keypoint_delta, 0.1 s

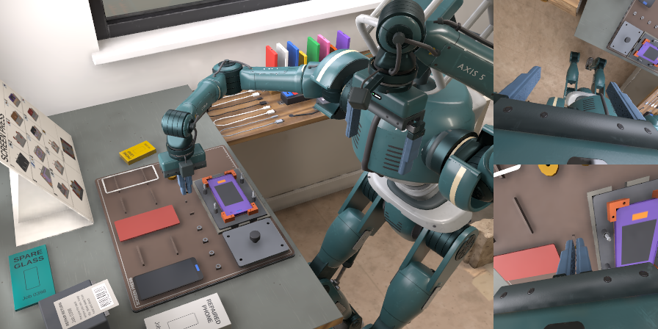R -175 879 970, 0 100 0, 92 0 39, 4. L 207 500 648, 0 100 0, -56 0 83, 110. Base. Camera 936, -1 64 77, 100 2 0

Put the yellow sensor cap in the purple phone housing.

R539464480504500503496500500 L500500500 B500500500
